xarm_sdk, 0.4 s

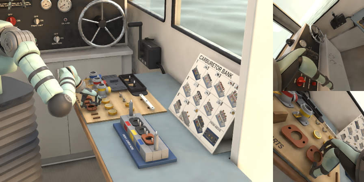R 314 -323 16, 0 0 -100, 84 -54 0, 26, tips 13 13 91, 13 66 91, 6 37 57. L 440 370 382, 0 0 -100, -100 0 0, 81, tips 13 10 103, 18 -89 104, 3 -89 105. Base. Camera -817 -1516 786, 72 58 -39, 63 -78 0
right.set_servo_cartesian([314.1, -322.9, 16.5, 180.0, 0.3, 57.3])
right.set_gripper_position(274)
right.move_thumb(12.9, 12.9, 90.6)
right.move_index(13.1, 65.9, 91.5)
right.move_middle(5.5, 37.1, 57.1)
left.set_servo_cartesian([440.1, 370.2, 382.4, -179.9, 0.1, -90.0])
left.set_gripper_position(850)
left.move_thumb(12.7, 10.3, 103.3)
left.move_index(17.8, -89.0, 104.3)
left.move_middle(3.5, -89.5, 105.3)
base.move(0.0, 0.0, 0.0)

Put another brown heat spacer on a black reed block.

right.set_servo_cartesian([313.8, -330.5, 41.3, 180.0, 0.3, 57.3])
right.set_gripper_position(118)
right.move_thumb(13.0, 17.4, 89.8)
right.move_index(13.4, 62.1, 90.9)
right.move_middle(5.5, 37.0, 56.6)
left.set_servo_cartesian([440.5, 369.9, 382.5, -179.9, 0.1, -90.0])
base.move(0.0, 0.1, 0.0)
